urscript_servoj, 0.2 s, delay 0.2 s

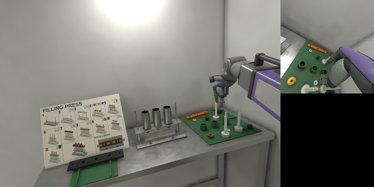R joints 12 99 57 0 -62 1, 681 -120 1038, 0 0 -100, 98 -22 0, 17, tips 15 21 122, 16 69 123, 6 36 87, -9 31 79, -18 32 70. Torso joints 650. Base. Camera 8 356 1366, 95 -12 -29, -16 -98 -14
servoj([0.2107, 1.7363, 0.057, -0.0047, -1.0884, 0.0151])
rq_move(209)
set_thumb([0.015, 0.021, 0.122])
set_index([0.016, 0.069, 0.123])
set_middle([0.006, 0.036, 0.087])
set_ring([-0.009, 0.031, 0.079])
set_little([-0.018, 0.032, 0.070])
set_torso([0.650])
set_base([0.000, 0.000, 0.0000])

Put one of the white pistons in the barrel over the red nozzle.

servoj([0.3591, 1.7236, 0.054, 0.0190, -1.0805, -0.0284])
rq_move(221)
set_thumb([0.015, 0.024, 0.122])
set_index([0.015, 0.068, 0.123])
set_middle([0.006, 0.037, 0.087])
set_ring([-0.009, 0.032, 0.077])
